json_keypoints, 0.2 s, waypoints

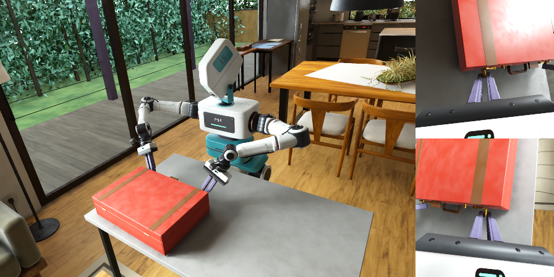R 490 -211 838, 31 46 -83, -1 -87 -49, 12. L 491 127 843, 30 -44 -85, -1 -89 46, 12. Base. Camera 1317 820 1672, -71 -55 -45, -58 81 -7
{"right": {"points": [453.1, -265.9, 937.6, 490.3, -196.9, 845.4, 489.9, -224.5, 830.0]}, "left": {"points": [454.9, 180.2, 944.0, 490.6, 113.1, 849.8, 490.8, 141.2, 835.2]}, "base": [0.0, 0.0, 0.000]}

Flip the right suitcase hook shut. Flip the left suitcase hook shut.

{"right": {"points": [452.9, -254.2, 953.3, 490.4, -194.3, 855.3, 490.1, -220.4, 843.4]}, "left": {"points": [455.0, 168.7, 957.1, 491.1, 110.0, 857.8, 491.5, 136.3, 846.5]}, "base": [0.6, 0.1, 0.000]}
